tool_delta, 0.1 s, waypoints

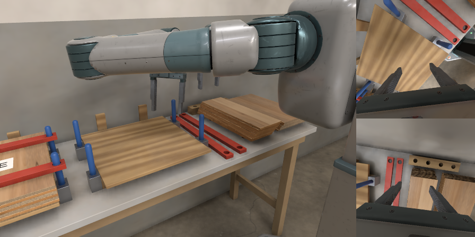R 149 340 1233, -2 100 3, 86 0 52, 95. L -51 332 876, -7 98 -17, 94 1 -33, 96. Base. Camera 524, -1 39 92, 100 2 0

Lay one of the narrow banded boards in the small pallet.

R537534526499497500500 L532563493497502490500 B500500500
